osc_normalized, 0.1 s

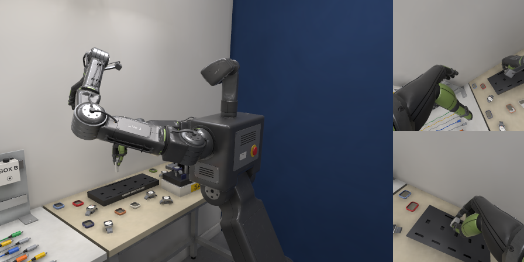R 584 96 163, -1 25 -97, 100 -6 -3, 2, tips 15 35 124, 16 58 126, 7 45 62, -10 42 56, -22 42 51. L 498 291 462, 0 0 -100, -100 0 0, 96, tips 15 12 123, 21 -106 124, 4 -106 125, -13 -107 122, -28 -104 102. Base. Camera -532 947 657, 58 -78 -23, -80 -60 3

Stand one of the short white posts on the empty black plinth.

[0.000, 0.119, -0.050, -0.002, 0.005, -0.006, 1.00, 0.000, 0.000, 0.000, 0.000, 0.000, 0.000, 0.000, 0.000, 0.000, 0.000, 0.000, 0.000, 0.000, 0.000, 0.000, 0.000, 0.000, 0.000, 0.000, 0.000, 0.000, -1.00, 0.000, 0.000, 0.000, 0.000, 0.000, 0.000, 0.000, 0.000, 0.000, 0.000, 0.000, 0.000, 0.000, 0.000, 0.000, 0.000, 0.000, 0.000]
